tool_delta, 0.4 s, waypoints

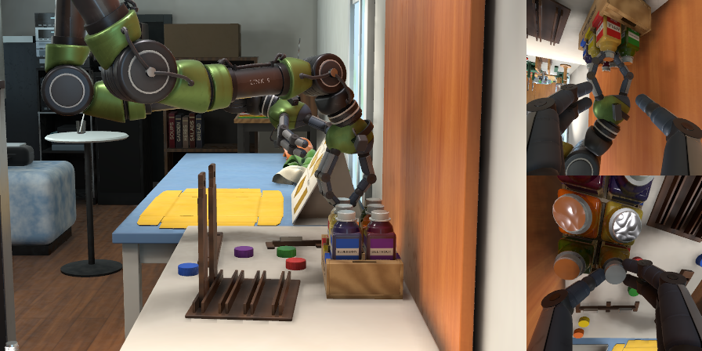R 149 281 1542, -10 100 0, -96 -10 -26, 20, tips 0 -19 145, 12 19 146, -12 18 146. L 106 192 1639, 46 47 -76, 87 -6 49, 57, tips 0 37 145, 12 -36 147, -12 -37 146. Base. Camera 425, 0 15 99, 100 0 0

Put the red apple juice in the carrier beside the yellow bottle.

R500501494500501500508t500495500i500504500m500504500 L500500500500500500501t500500500i500500500m500500500 B500500500
